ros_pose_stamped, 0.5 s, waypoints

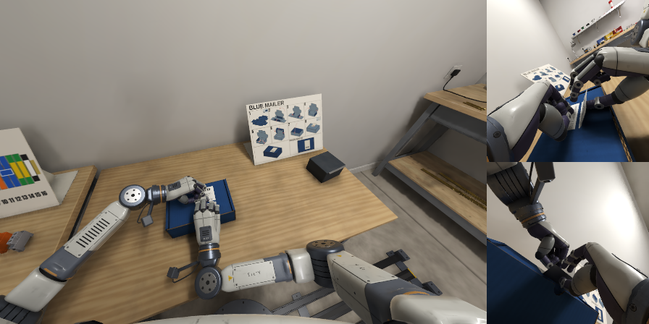R 429 133 103, 92 9 -39, 38 12 92, 17, tips 15 31 124, 24 62 126, 7 62 125, -10 40 66, -22 39 59. L 471 146 86, 16 -57 -81, -44 69 -57, 0, tips 21 -44 80, 17 -47 124, 6 -44 74, -10 -40 66, -22 -39 60. Base. Head 0 45. Camera 132 0 614, 71 0 -71, 0 -100 0
right_pose: {position: {x: 0.4289, y: 0.1331, z: 0.1027}, orientation: {x: 0.534, y: 0.639, z: 0.396, w: 0.387}}
right_gripper: {position: 0.0166}
right_thumb: {thumb_x: 0.0151, thumb_y: 0.0306, thumb_z: 0.1239}
right_index: {index_x: 0.0239, index_y: 0.0623, index_z: 0.1258}
right_middle: {middle_x: 0.0066, middle_y: 0.0620, middle_z: 0.1248}
right_ring: {ring_x: -0.0098, ring_y: 0.0405, ring_z: 0.0656}
right_little: {little_x: -0.0216, little_y: 0.0391, little_z: 0.0593}
left_pose: {position: {x: 0.4706, y: 0.1464, z: 0.0859}, orientation: {x: -0.241, y: 0.920, z: -0.310, w: 0.004}}
left_gripper: {position: 0.0000}
left_thumb: {thumb_x: 0.0211, thumb_y: -0.0443, thumb_z: 0.0803}
left_index: {index_x: 0.0173, index_y: -0.0474, index_z: 0.1242}
left_middle: {middle_x: 0.0064, middle_y: -0.0437, middle_z: 0.0743}
left_ring: {ring_x: -0.0098, ring_y: -0.0400, ring_z: 0.0660}
left_little: {little_x: -0.0221, little_y: -0.0393, little_z: 0.0601}
base: {forward: 0.0000, left: 0.0000, turn_left: 0.000}
head: {pan: -0.001, tilt: 0.786}

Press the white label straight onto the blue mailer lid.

right_pose: {position: {x: 0.4285, y: 0.1331, z: 0.1031}, orientation: {x: 0.534, y: 0.639, z: 0.396, w: 0.388}}
right_gripper: {position: 0.0146}
right_thumb: {thumb_x: 0.0157, thumb_y: 0.0321, thumb_z: 0.1234}
right_index: {index_x: 0.0240, index_y: 0.0623, index_z: 0.1258}
right_ring: {ring_x: -0.0099, ring_y: 0.0405, ring_z: 0.0654}
right_little: {little_x: -0.0215, little_y: 0.0387, little_z: 0.0589}
left_pose: {position: {x: 0.4741, y: 0.1323, z: 0.0772}, orientation: {x: -0.241, y: 0.919, z: -0.311, w: 0.005}}
left_thumb: {thumb_x: 0.0206, thumb_y: -0.0443, thumb_z: 0.0798}
left_index: {index_x: 0.0175, index_y: -0.0482, index_z: 0.1250}
left_middle: {middle_x: 0.0066, middle_y: -0.0436, middle_z: 0.0743}
left_ring: {ring_x: -0.0096, ring_y: -0.0397, ring_z: 0.0665}
left_little: {little_x: -0.0226, little_y: -0.0386, little_z: 0.0606}
base: {forward: 0.0000, left: -0.0001, turn_left: 0.000}
